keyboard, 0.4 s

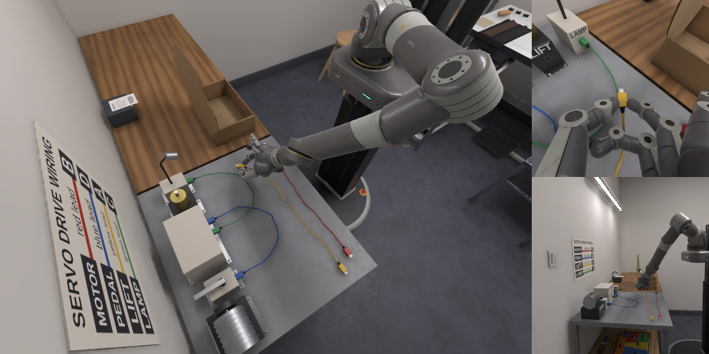R -71 784 546, -66 69 29, 32 -9 94, 11, tips 0 -13 175, 30 125 157, 0 21 178, -30 -25 119. Camera 1669, 1 84 54, 100 -1 0

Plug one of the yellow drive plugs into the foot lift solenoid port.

> a36 s36 i1 q16 x11
